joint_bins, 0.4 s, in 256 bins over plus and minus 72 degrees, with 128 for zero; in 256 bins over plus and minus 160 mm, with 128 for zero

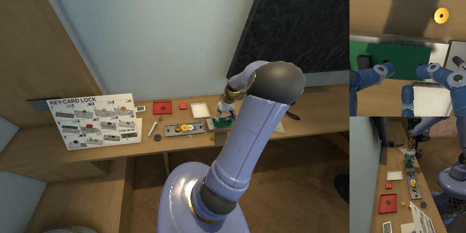R joints 33 24 9 108 -5 49 -85, 452 -194 100, 0 -1 -100, 44 90 -1, 31, tips 0 -28 146, 18 11 145, -18 11 145. Torso joints 433. Camera 16 142 701, 62 -8 -78, -12 -99 0

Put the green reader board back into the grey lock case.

135 135 125 118 128 132 120 62 128 127 128 129 127 128 128 127 128 128
